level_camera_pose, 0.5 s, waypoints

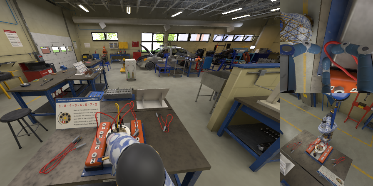R -133 679 313, 1 100 0, 23 0 97, 26, tips 0 -22 132, 18 10 132, -18 10 132. Base. Camera 752, 0 46 89, 100 0 0
R467670328501600500523500597026t500500500i500500500m500500500 B500500500

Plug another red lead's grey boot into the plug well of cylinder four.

R467670329501600500523500597026t500501500
